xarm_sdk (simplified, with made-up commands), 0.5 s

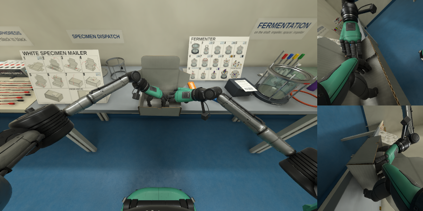R 587 -114 858, 63 4 -78, 3 100 8, 59, tips 15 23 125, 21 98 125, 4 96 126, -12 79 122, -28 65 109. L 568 13 837, 7 -1 -100, -7 100 -1, 58, tips 14 -12 124, 21 -84 125, 4 -84 126, -12 -85 122, -27 -84 111. Base. Head 0 40. Camera 135 0 1297, 68 0 -73, 0 -100 0
right.set_servo_cartesian([587.2, -114.0, 857.6, 174.4, 38.7, 175.0])
right.set_gripper_position(518)
right.move_thumb(15.1, 23.4, 124.6)
right.move_index(20.8, 97.6, 124.8)
right.move_middle(3.5, 96.2, 125.8)
right.move_ring(-12.3, 78.7, 121.8)
right.move_little(-27.6, 65.1, 109.5)
left.set_servo_cartesian([567.9, 13.0, 837.3, -179.3, 3.8, -176.1])
left.set_gripper_position(512)
left.move_thumb(14.5, -11.6, 123.8)
left.move_index(21.0, -84.2, 125.1)
left.move_middle(4.3, -84.5, 125.5)
left.move_ring(-12.3, -84.8, 121.8)
left.move_little(-26.8, -83.7, 110.7)
base.move(0.0, 0.0, 0.0)
head.move(0.0, 40.0)

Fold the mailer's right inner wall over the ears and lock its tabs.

right.set_servo_cartesian([591.3, -117.9, 853.2, 181.4, 41.5, 179.5])
right.set_gripper_position(461)
right.move_thumb(15.2, 29.1, 124.6)
right.move_index(20.5, 95.1, 125.4)
right.move_middle(3.6, 96.4, 125.8)
right.move_ring(-13.1, 78.5, 121.7)
right.move_little(-27.8, 58.7, 109.7)
left.set_servo_cartesian([567.9, 14.9, 825.0, -178.8, 3.4, -176.2])
left.set_gripper_position(518)
left.move_thumb(14.7, -10.6, 124.3)
left.move_index(21.0, -83.3, 125.8)
left.move_middle(4.4, -84.7, 125.6)
left.move_ring(-12.3, -85.2, 121.9)
left.move_little(-27.2, -87.5, 109.2)
